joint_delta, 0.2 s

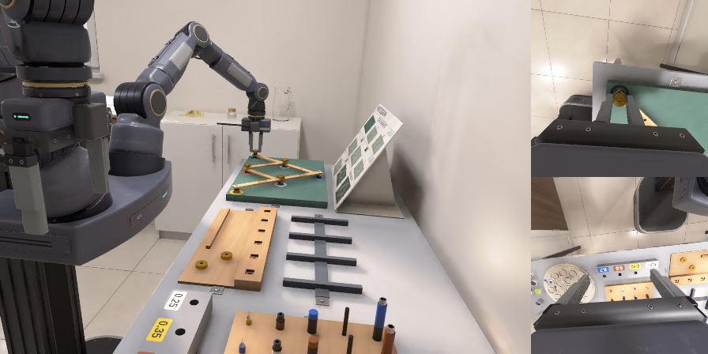R joints 16 -10 -15 113 -21 67 -25, 268 -420 256, 0 0 -100, 0 100 0, 110. L joints 75 40 26 73 -33 57 -129, 309 662 58, 0 0 -100, 100 5 0, 23. Torso joints 531. Base. Camera 543 -799 430, -12 94 -31, 99 14 4

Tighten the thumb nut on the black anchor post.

L516506529498477509352515 B500500500
